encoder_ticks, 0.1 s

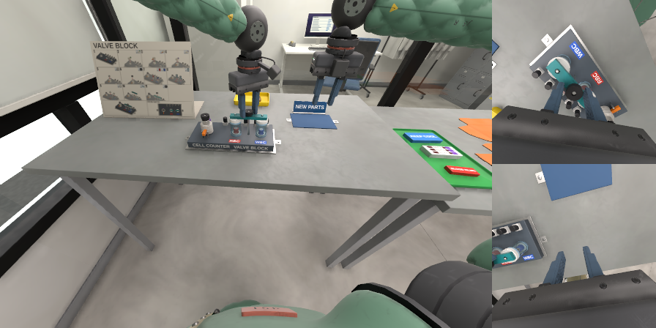R joints 133 65 -112 124 -67 95 -109, 583 -330 1023, 0 0 -100, -25 -97 0, 34. L joints 132 13 -118 106 -52 67 98, 640 -114 978, 0 0 -100, -40 92 0, 37. Torso joints 464. Camera 142 -18 1227, 71 -12 -69, -17 -99 0
3557,2790,774,3456,1289,3129,804,34,3553,2200,708,3254,1455,2815,3166,37,464

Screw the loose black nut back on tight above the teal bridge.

3557,2790,775,3455,1289,3130,804,34,3560,2197,701,3253,1463,2810,3197,37,464
